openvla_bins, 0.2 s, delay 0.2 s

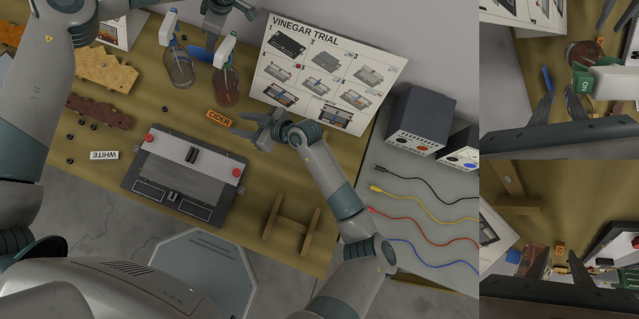R -4 -114 996, -66 -20 72, -51 82 -24, 48. L -82 -350 942, -20 22 95, -30 91 -28, 38. Base. Camera 974, 0 -28 -96

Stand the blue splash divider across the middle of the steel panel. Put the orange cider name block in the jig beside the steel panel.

128 128 128 128 128 128 97 128 128 141 128 128 128 75 128 128 128
